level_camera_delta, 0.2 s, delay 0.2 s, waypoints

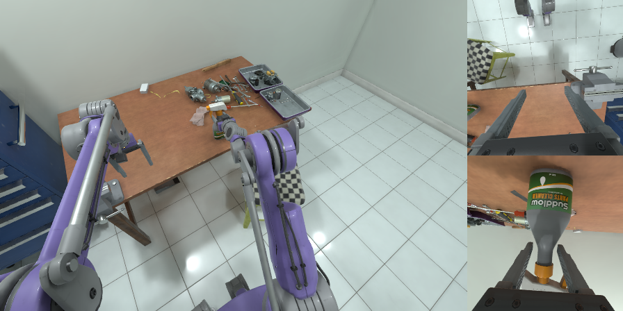R -76 677 770, -36 34 87, -92 0 -39, 50. L -334 575 387, 0 100 0, -84 0 -54, 80. Camera 817, 0 79 61, 100 0 0

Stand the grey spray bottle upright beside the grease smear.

R503496492500499500500 L500500500
